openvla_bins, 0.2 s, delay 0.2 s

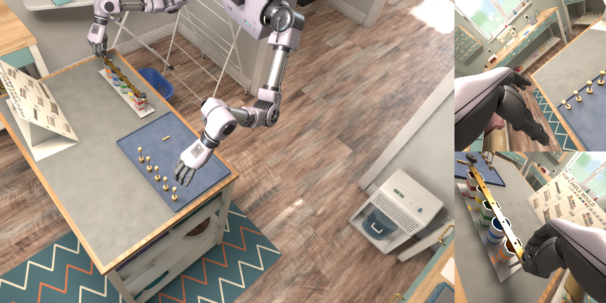R -620 -497 1693, -9 56 82, -31 77 -56, 21, tips 12 29 124, 22 64 125, 5 66 125, -11 40 60, -27 38 55. L -124 57 1168, -9 57 82, 80 -45 40, 96, tips 15 12 123, 26 -105 124, 5 -106 125, -16 -106 122, -40 -102 103. Base. Camera 1292, 9 -57 -82

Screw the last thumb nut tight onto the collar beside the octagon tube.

128 128 127 128 129 131 15 128 128 128 128 128 128 128 128 128 128 128 128 128 128 127 128 128 128 128 128 128 255 128 128 128 128 128 128 128 128 128 128 128 128 128 128 128 128 128 128
